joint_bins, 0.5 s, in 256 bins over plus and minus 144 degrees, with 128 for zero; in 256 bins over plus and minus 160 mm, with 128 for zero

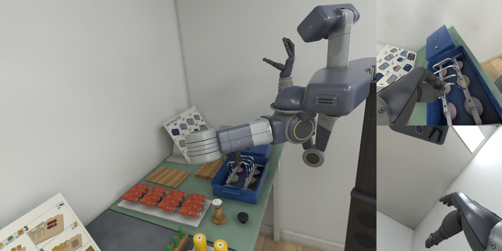R joints -35 18 25 133 -8 25 12, 335 -154 630, 66 13 74, -69 -27 67, 96, tips 15 -12 123, 21 106 124, 4 106 125, -13 107 122, -28 104 102. L joints 60 89 -109 119 76 -37 6, 389 116 138, -1 0 -100, -55 84 0, 0, tips 15 -45 124, 24 -52 125, 6 -52 126, -10 -43 56, -22 -42 51. Torso joints 686. Base. Camera -214 872 694, 73 -60 -33, -66 -74 -13

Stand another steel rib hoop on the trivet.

128 128 128 128 128 128 128 255 128 128 128 128 128 128 128 128 128 128 128 128 128 128 128 128 127 128 127 128 129 127 0 128 128 128 128 128 128 128 128 128 128 128 128 128 128 128 128 128 128 128
